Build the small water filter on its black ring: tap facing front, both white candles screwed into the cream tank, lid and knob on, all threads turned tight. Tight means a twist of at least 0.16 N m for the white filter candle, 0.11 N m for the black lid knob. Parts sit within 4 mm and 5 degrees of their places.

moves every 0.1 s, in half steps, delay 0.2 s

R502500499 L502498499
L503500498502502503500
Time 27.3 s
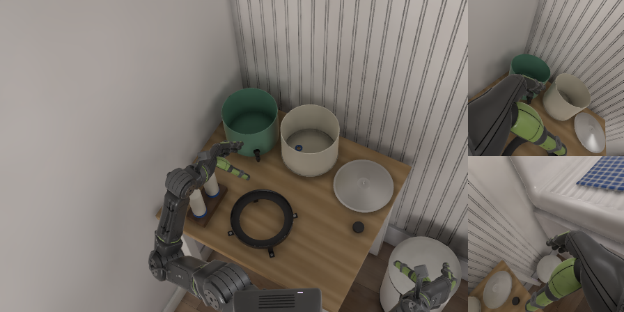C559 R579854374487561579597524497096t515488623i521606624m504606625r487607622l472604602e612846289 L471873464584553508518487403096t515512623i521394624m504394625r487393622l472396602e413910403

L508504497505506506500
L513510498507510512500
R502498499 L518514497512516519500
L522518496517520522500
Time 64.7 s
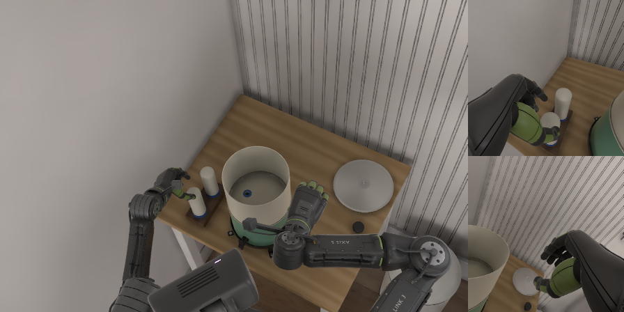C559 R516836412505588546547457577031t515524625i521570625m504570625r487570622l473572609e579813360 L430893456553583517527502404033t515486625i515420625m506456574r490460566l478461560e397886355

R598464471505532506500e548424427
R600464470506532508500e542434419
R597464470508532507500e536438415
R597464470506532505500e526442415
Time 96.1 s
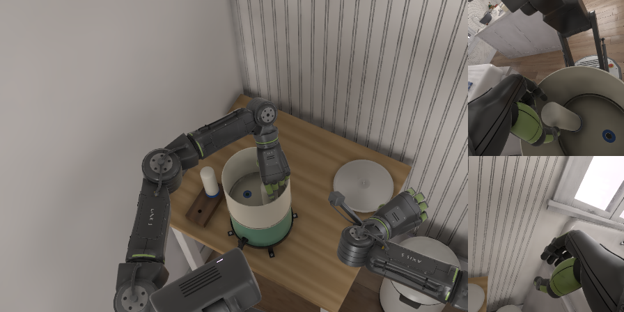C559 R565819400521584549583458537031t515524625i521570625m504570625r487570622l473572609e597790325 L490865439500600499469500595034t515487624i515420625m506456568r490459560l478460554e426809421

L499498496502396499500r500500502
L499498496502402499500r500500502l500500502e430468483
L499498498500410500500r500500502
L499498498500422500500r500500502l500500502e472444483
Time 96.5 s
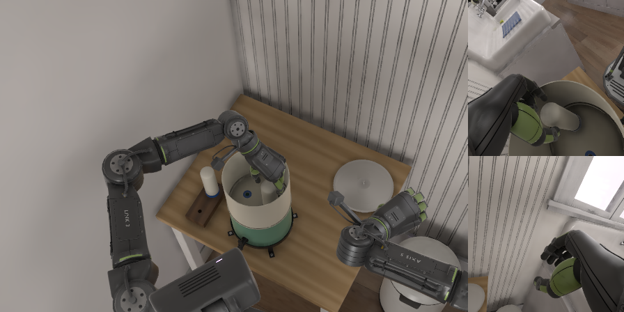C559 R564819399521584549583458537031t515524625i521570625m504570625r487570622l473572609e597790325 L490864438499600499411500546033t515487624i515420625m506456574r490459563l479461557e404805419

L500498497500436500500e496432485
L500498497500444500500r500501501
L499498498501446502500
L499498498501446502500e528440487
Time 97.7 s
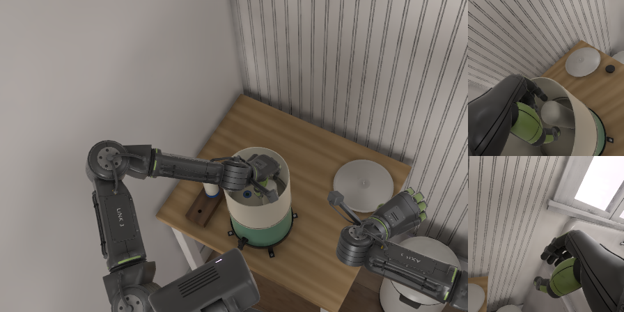C559 R564819400522584549583458537031t515524625i521570625m504570625r487570622l473572609e597790325 L489864439500600498455498411033t515487624i515420625m506456574r490460566l479461560e409787417

L500502497501394502500e601502502
L498504497498396501500
L498500497498396501500e586518495
L498502497500400503500
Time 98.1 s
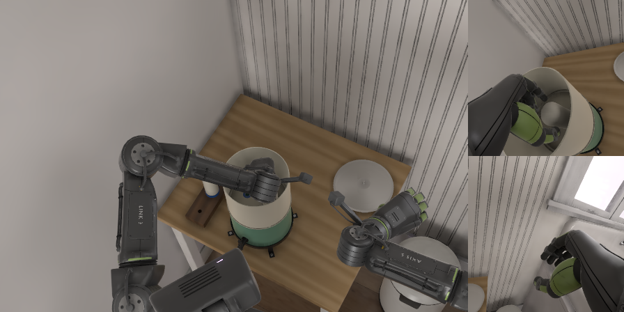C559 R565819399522585549583458536031t515524625i521570625m504570625r487570622l473572609e597790325 L490865439500600499522499402033t515487624i515420625m506456574r490460566l479461560e424786417

L498502497501408502500e564520492
L498502497500428500500
L499502498500448500500
L499502498500470500500t501501500e522510496
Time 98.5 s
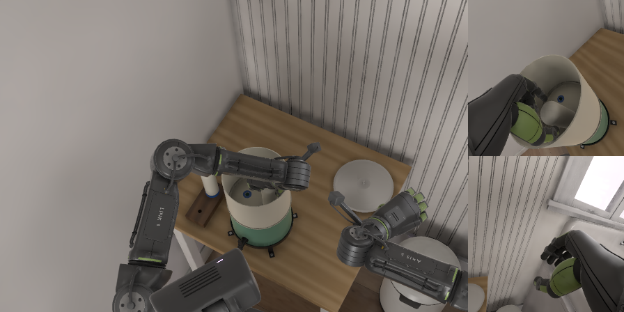C559 R565819400522584549583458537031t515524625i521570625m504570625r487570622l473572609e597790325 L490865438500600499586499448032t515485624i515420625m506456574r490460566l479461560e442791416

L499498498500488500500
Lt501502500
hold
Lt501500500i500501500
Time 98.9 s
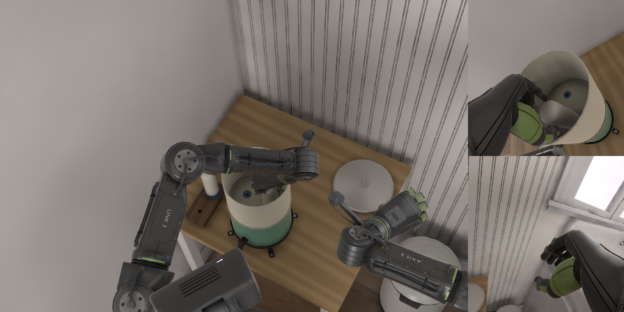C559 R565819400521585549583458537031t515524625i521570625m504570625r487570622l473572609e597790325 L490866438500600499594499466032t515485624i515420625m506456574r490460566l479461560e444792416

Lt500495500i500505500
L497498500
Li500505500
L497498500500502500500t499496500i500501500
L497498500500512500500
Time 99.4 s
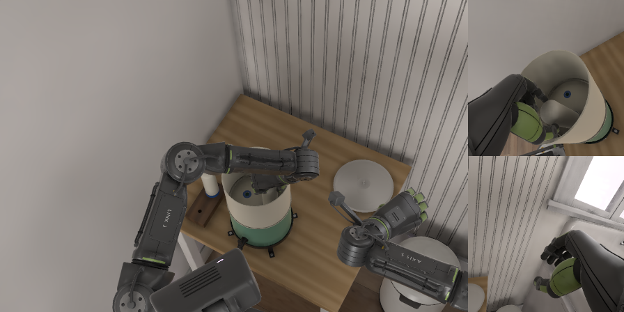C559 R565819399521584549583458537031t515524625i521570625m504570625r487570622l473572609e597790325 L490866438500600499594500465026t516481624i515424626m506456574r490460566l479461560e444792416

L497498500500528500500i500505499
L497498500500550500500t501489498i502515498m500500498r500499498l500499498
L497500500499572498500t501481495i502522495m500500497r500500497l501500497
L497500500499590498500t502478494i503523494m500500497l501500497e448472504
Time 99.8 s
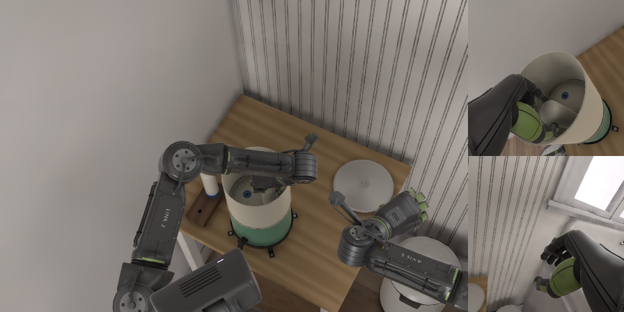C559 R565819399521585549583458537031t515524625i521570625m504570625r487570622l473572609e597790325 L490866439500600499588500452024t515480625i515425625m506456574r490460566l479461560e443792416

L497498500500598497500t501477494i503524494m500500497r500500497l501499497
L497498500500602497500m500500497r500500497l501499497
L497498500499604498500m500500497e412490503
L499500498499602498500m500500497r500500497l500500498
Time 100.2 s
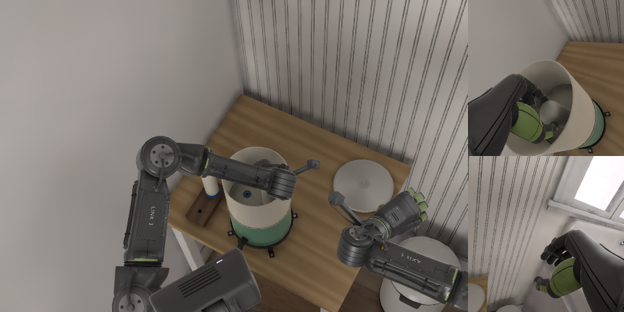C559 R565819399521584549583458537031t515524625i521570625m504570625r487570622l473572609e597790325 L490866439500600499529499404022t515479624i515427625m506456570r490460561l479460555e427786417

L499500498499602498500e409504496
L499500498499586498500m500500497r500499497l500500498
L499500498500558500500
L499500498500538500500m500500497l500499498
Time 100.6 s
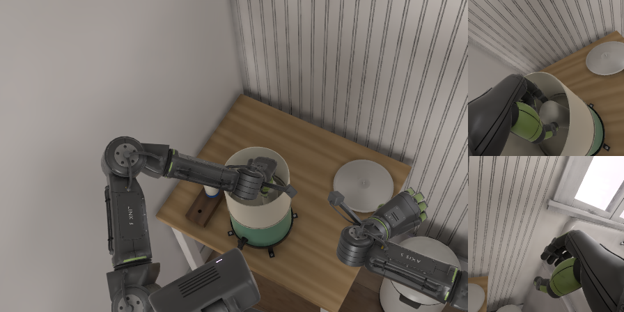C559 R564819400521585549583458537031t515524625i521570625m504570625r487570622l473572609e597790325 L490866439500600499464499407022t515479624i515427625m506456567r490460559l479460553e412785417

L499500498499532498500
L499500498499532498500m500499498r499499499e482500496
L499500498500532500500
L500500497498536501500e495486494
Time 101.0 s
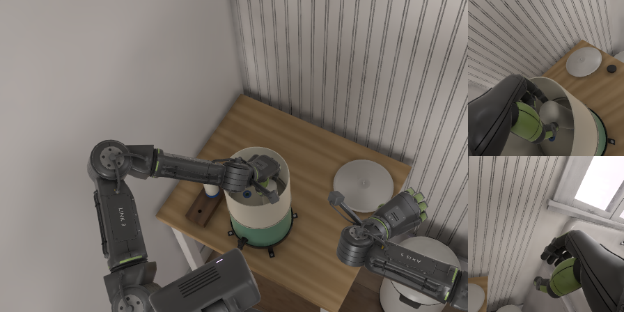C559 R565819400521584549583458537031t515524625i521570625m504570625r487570622l473572609e597790325 L490866439500600499437500422022t515479624i515427625m507456564r490459557l478459551e404787416

L499502498498544501500r500499499l500499499
L498502497498552501500
L498500497499554498500e484526505
L500502497499556498500e477560512
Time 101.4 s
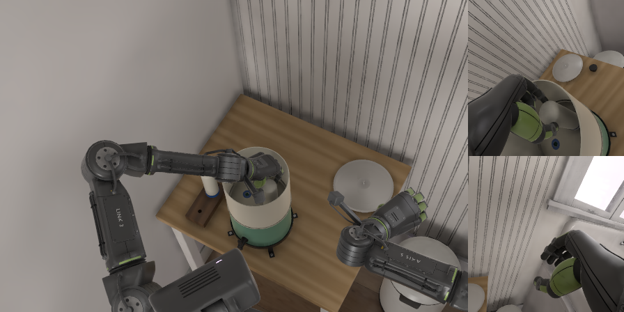C559 R564819399522584549583458537031t515524625i521570625m504570625r487570622l473572609e597790325 L490866439500600499417499444023t515479624i515427625m506455563r490458556l478458551e402785414

L500502497500558500500e476584515
L499500496499560498500e485590514
L499500496497564500500e500590513
L500500497498578501500e522594516
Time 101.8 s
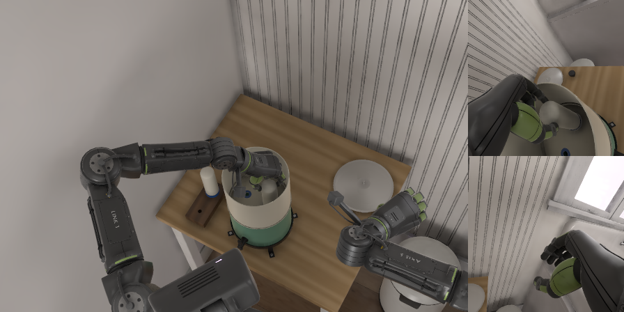C559 R564819400522584549583458537031t515524625i521570625m504570625r487570622l473572609e597790325 L490866439501600500401500488023t515479624i515427625m506455563r490458556l478458550e396799416

L499500498500592500500
L499500498499600498500
L499500498500604500500
L499500498500606500500
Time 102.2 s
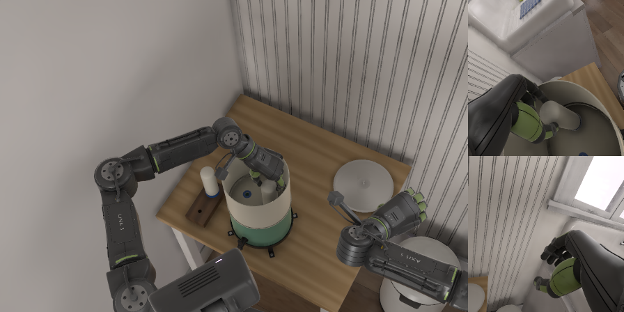C559 R564819400522585549583458537031t515524625i521570625m504570625r487570622l473572609e597790325 L490866439500600499409501542023t515479624i515427625m506455563r490458556l478458550e401812419

L499500498498606501500e619496506
L499500498498606501500
L497498500500606500500e617488490
L497498500500598500500
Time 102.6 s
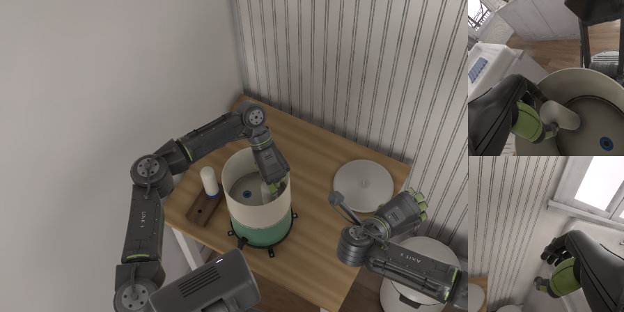C559 R565819400522584549583458536031t515524625i521570625m504570625r487570622l473572609e597790325 L490866439501600499464501593023t516479624i515427625m506455563r490458556l478458550e422815421

L497498500501588502500e581484482
L497498500501568502500e561478484
L497498500501548502500
L496498501501526502500
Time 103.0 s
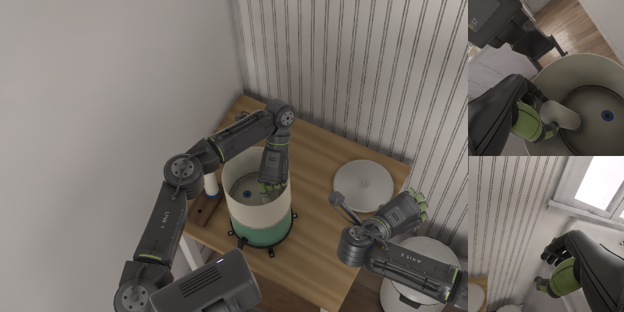C559 R565819399522585549583458537031t515524625i521570625m504570625r487570622l473572609e597790325 L490866439501600499536501593023t516479624i515427625m506455563r490458556l478458550e444811418

hold
hold
L498496497t501481496i502519496e508492497
L500494493501496502500t501493499i501507499
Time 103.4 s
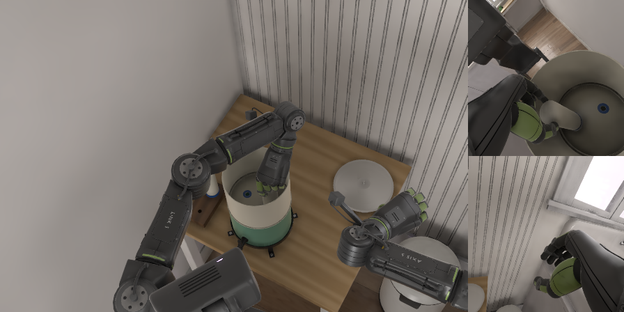C559 R565819399521585549583458537031t515524625i521570625m504570625r487570622l473572609e597789325 L490866439501600499547501589023t515479624i515427626m506455563r490458556l478458550e446810418

L500494493501482502500t500501500i500499500
L499494496500464500500t500503500i500497500
L498492497500440500500t500504500i500495500
L496494498500420500500t500506500i500494500m500501505r500502503l500501501e440498513
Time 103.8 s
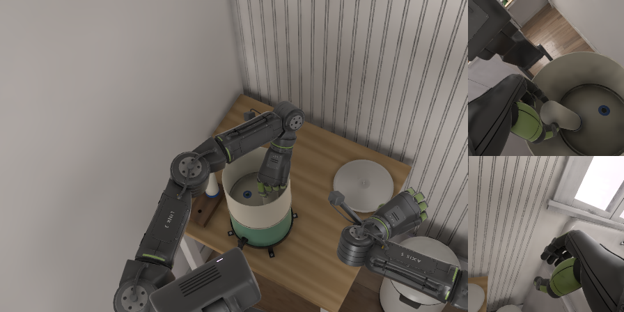C559 R565819400521585549583458537031t515524625i521570625m504570625r487570622l473572609e597789325 L491866439500600499534501594026t515481625i515425626m506455563r490458556l478458550e444809418

L493496498500408500500i500496500m500502507r500502506l501502505
L493494498500400500500t500503500i500499500m500502508r500501505l500502504
L496494498500396500500m500500506r500500503l501502506e392496506
L497496500501396502500m500499504r500500502
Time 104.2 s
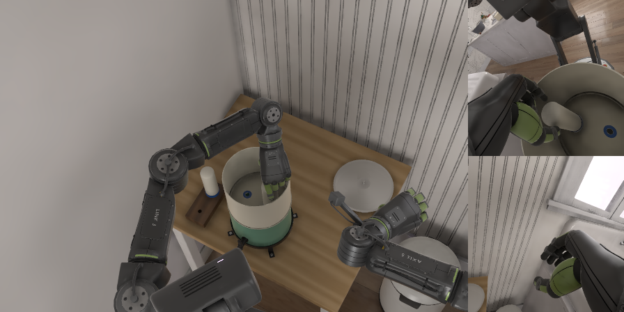C559 R565819399521585549583458537031t515524625i521570625m504570625r487570622l473572609e597790325 L491865439500600499478501598033t515486625i515420626m506457568r490460560l478460553e432809421

L498498497503396500500m500499503r500500502l501500504e398480491
L498498497502396499500r500500502l500500502
L498498497502402499500r500500502l500500502e427464482
L499498498502410499500r500500502
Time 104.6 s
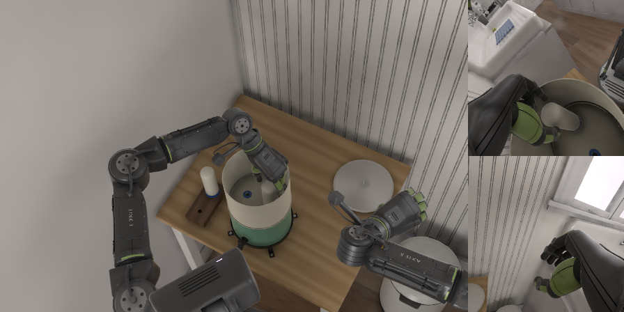C559 R564819400521584549583458537031t515524625i521570625m504570625r487570622l473572609e597790325 L490865439499600499416500554034t515487624i515420626m506456574r490459563l479461558e410807420

L500496497502420499500r500500502e475442484
L500498497500432500500e498428484
L499498498500440500500
L499498498500444500500
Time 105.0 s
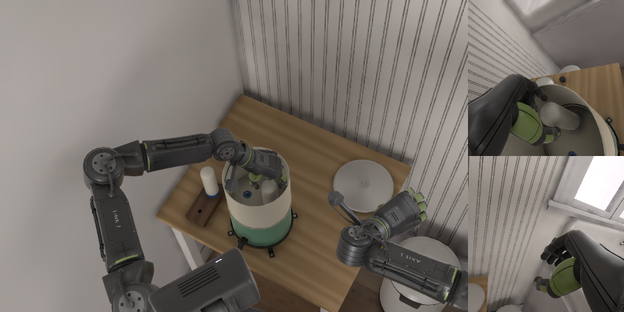C559 R564819400522585549583458537031t515524625i521570625m504570625r487570622l473572609e597790325 L490865439500600499400500493034t515487624i515420626m506456574r490459565l478461560e398797416

L499498498500446500500e532440486
L499498498500448500500e521470494
L500498497500450500500e506508505
L500496500500448500500e498528511
